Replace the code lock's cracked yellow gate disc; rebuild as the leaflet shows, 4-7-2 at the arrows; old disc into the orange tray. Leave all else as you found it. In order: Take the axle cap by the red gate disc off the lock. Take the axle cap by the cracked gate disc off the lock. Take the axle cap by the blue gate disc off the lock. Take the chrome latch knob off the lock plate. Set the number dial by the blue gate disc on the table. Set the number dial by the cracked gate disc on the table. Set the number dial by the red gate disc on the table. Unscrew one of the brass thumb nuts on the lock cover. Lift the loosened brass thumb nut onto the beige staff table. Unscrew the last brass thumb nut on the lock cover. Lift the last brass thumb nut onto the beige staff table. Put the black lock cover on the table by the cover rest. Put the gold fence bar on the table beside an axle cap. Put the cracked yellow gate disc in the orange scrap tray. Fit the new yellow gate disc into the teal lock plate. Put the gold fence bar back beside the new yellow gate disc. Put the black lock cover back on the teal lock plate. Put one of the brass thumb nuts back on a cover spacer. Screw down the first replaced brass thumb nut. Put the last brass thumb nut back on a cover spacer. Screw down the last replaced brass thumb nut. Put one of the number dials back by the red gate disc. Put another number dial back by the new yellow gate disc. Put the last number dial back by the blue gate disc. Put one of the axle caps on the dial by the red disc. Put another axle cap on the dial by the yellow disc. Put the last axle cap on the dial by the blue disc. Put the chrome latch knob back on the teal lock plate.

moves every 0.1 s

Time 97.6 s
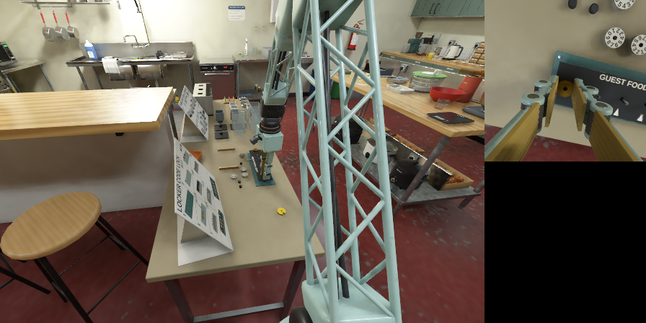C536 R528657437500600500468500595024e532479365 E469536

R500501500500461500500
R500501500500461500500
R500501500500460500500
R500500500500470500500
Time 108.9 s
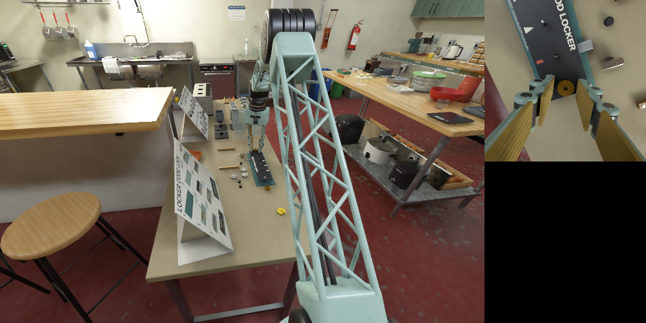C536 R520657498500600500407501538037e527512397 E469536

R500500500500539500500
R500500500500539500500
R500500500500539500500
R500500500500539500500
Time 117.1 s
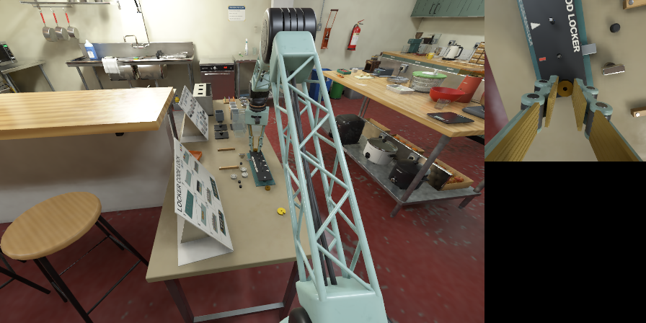C536 R520657498500600500401500516027e527512396 E469536

hold
hold
R500500500500511500500
R500500500500527500500
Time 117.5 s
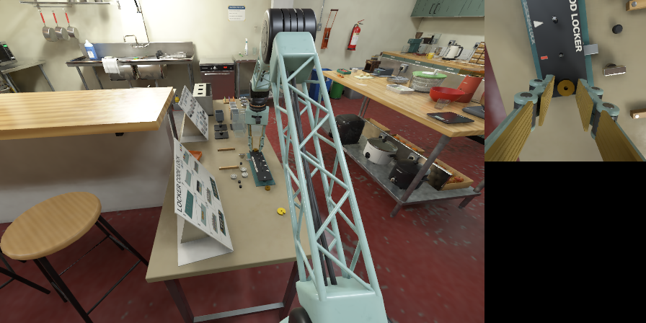C536 R520657498500600500402500520037e527512397 E469536

R500500500500537500500
R500500500500539500500
R500500500500539500500
R500500500500539500500
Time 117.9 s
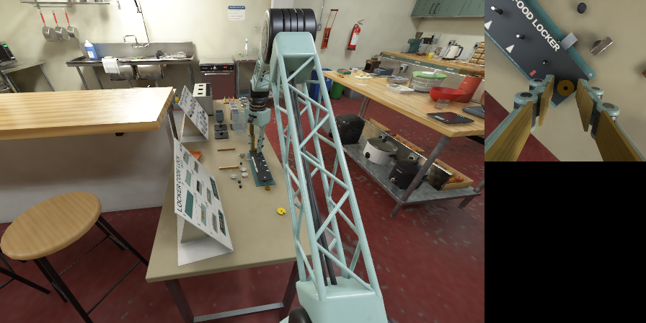C536 R520657498500600500424500565037e527512397 E469536

R500500500500539500500
R500500500500539500500
R500500500500539500500
R500500500500539500500
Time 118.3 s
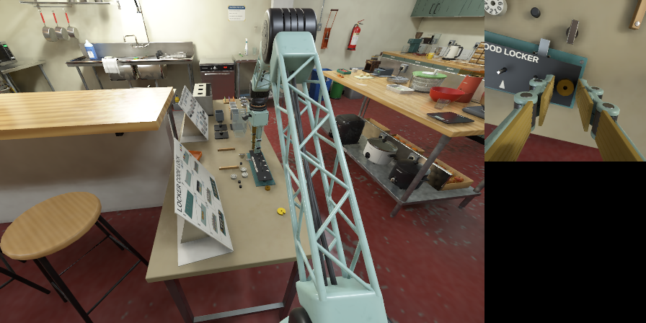C536 R520657498500600500482500598037e527512397 E469536

R500500500500539500500
R500500500500539500500
R500500500500539500500
R500500500500539500500
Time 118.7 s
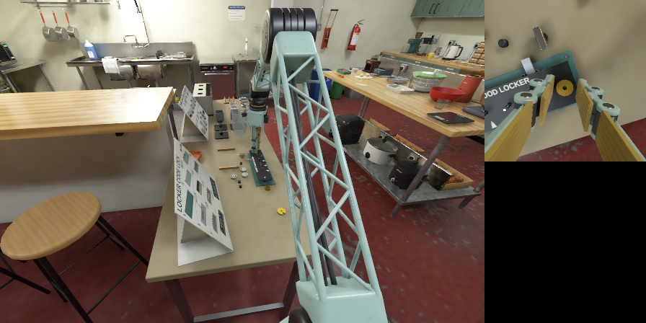C536 R520657498500600500541500591037e528512396 E469536

R500500500500539500500
R500500500500539500500
R500500500500538500500
R500500500500538500500
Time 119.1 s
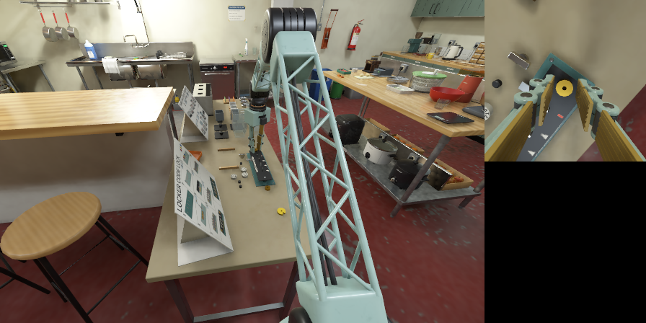C536 R520657498500600500585500552037e527512396 E469536

R500500500500539500500
R500500500500539500500
R500500500500539500500
R500500500500539500500
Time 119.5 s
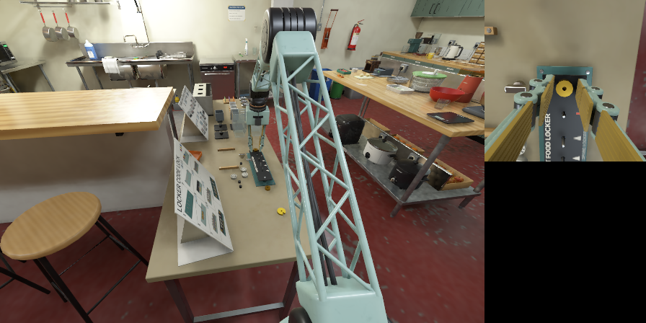C536 R520657498500600500600500494037e527512396 E469536

R500500500500539501500
R500500500500539501500
R500500500500539500500
R499500500500539500500
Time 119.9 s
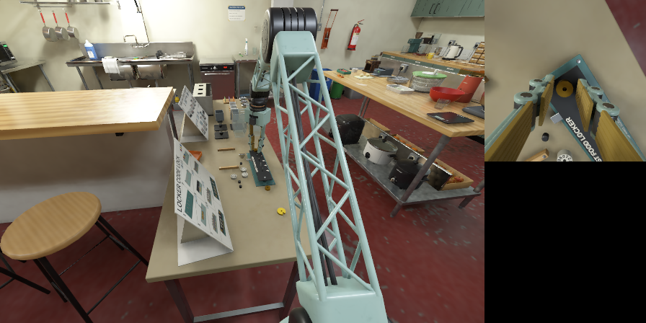C536 R520657498500600500579500438037e527512396 E469536

R500500500500539500500
R500500500500539500500
R500500500500539500500
R500500500500538500500
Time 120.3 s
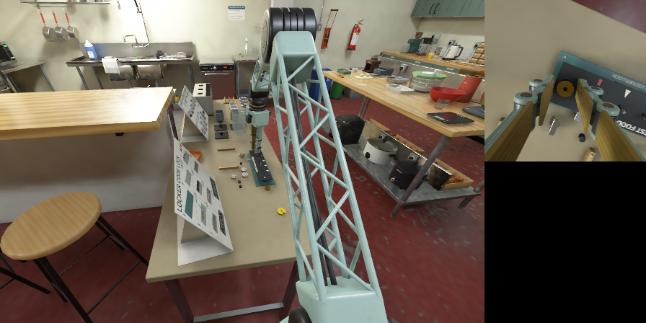C536 R520657498500600500530500404037e527512396 E469536

R500500500500538500500
R500500500500539500500
R500500500500539500500
R500500500500539500500
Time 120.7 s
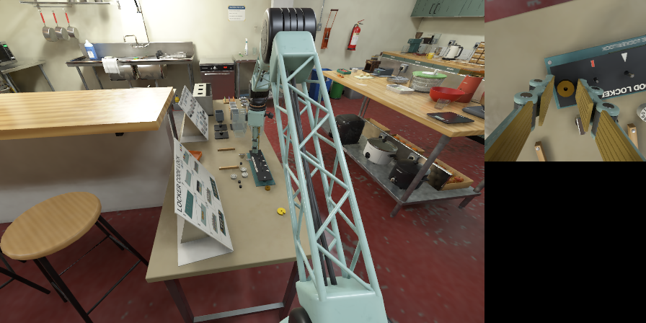C536 R520657498500600500471500404037e527512396 E469536

R500500500500539500500
R500500499500539500500
R500500499500534500500
R500500500500519500500
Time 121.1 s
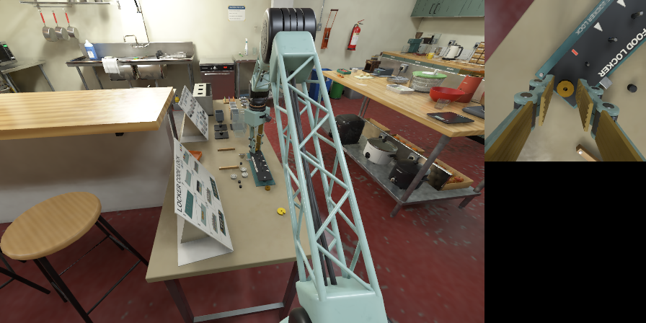C536 R520657497500600500423500436037e527512396 E469536

hold
hold
R500500500500499500463
hold
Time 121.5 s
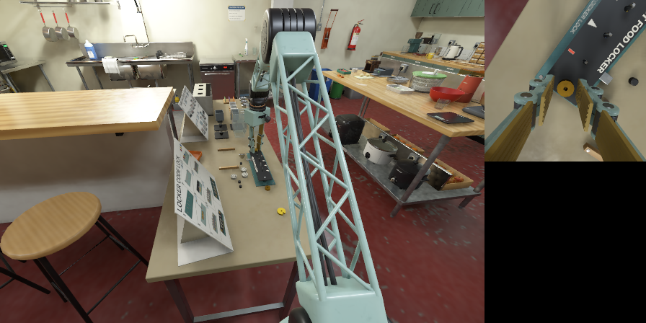C536 R520657498500600500420500440037e527512396 E469536

hold
hold
hold
hold
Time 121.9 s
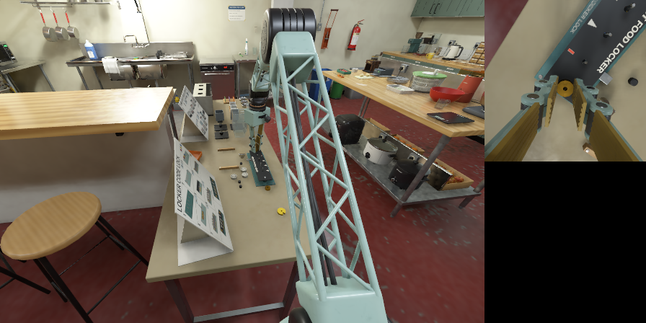C536 R520657497500600500420500439024e527512397 E469536

hold
hold
R500500500500483500500
R500500500500467500500
R500500500500461500500
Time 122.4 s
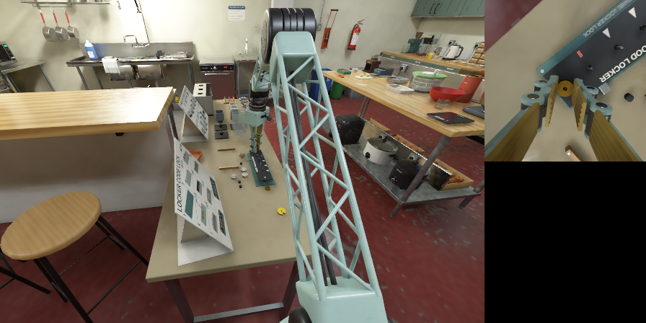C536 R520657497500600500444500417024e527512396 E469536

R500500500500461500500
R500500500500461500500
R500500500500461500500
R500500500500461500500
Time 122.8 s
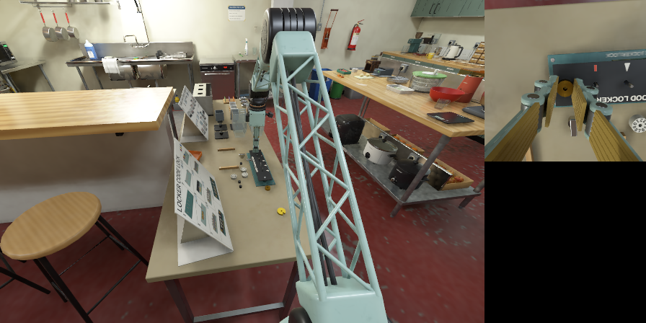C536 R520657498500600500501500400024e527512396 E469536

R500500500500461500500
R500500500500461500500
R500500500500461500500
R500500500500461500500
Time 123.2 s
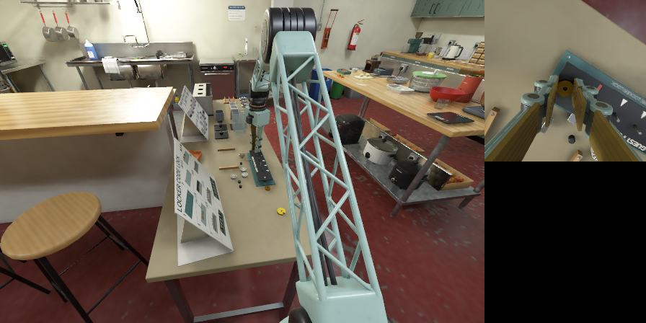C536 R520657498500600500558500419024e527512396 E469536

R500500500500461500500
R500500500500461500500
R500500500500461500500
R500500500500461500500
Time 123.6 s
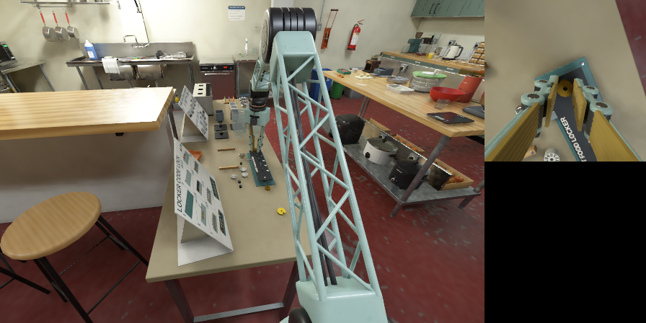C536 R520657498500600500594500466024e527512396 E469536

R500500500500461500500
R500500500500461500500
R501500500500461500500
R501500500500461500500
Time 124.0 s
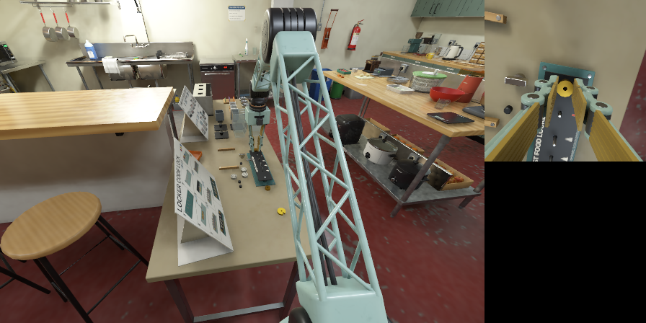C536 R520657498500600500598500518024e527512396 E469536

R501500500500462500500
R500500500500461500500
R500500500500461500500
R501500500500461500500
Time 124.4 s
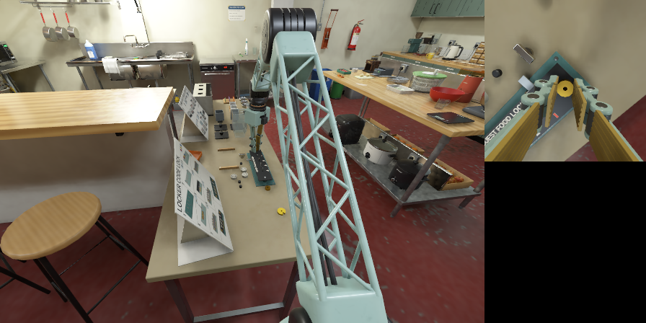C536 R520657498500600500565500576024e527512396 E469536

R501500500500461500500
R501501500500461500500
R501501500500461500500
R501501500500461500500
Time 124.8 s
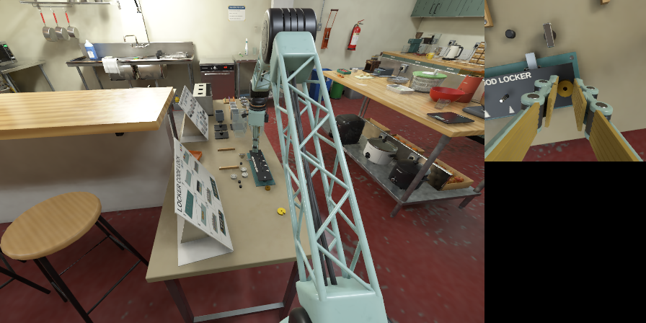C536 R520657498500600500511500599024e527512397 E469536

R501501500500461500500
R501501500500461500500
R501501500500461500500
R501501500500461500500
